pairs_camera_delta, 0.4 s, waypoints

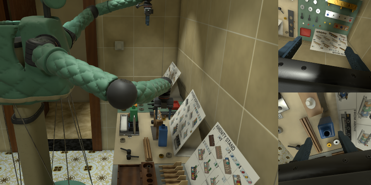R 142 148 1450, -1 93 36, 100 3 -5, 66. L 67 -570 1997, -1 94 35, -4 -35 93, 110. Base. Camera 835, 1 -94 -35

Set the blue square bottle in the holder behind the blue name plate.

R: position x=+5 y=+16 z=-2 rotation rx=-0.5 ry=-0.2 rz=-0.1 | L: position x=+1 y=+0 z=+2 rotation rx=+0.0 ry=+0.0 rz=+0.0 | base forward=+0 left=+0 turn_left=+0.0
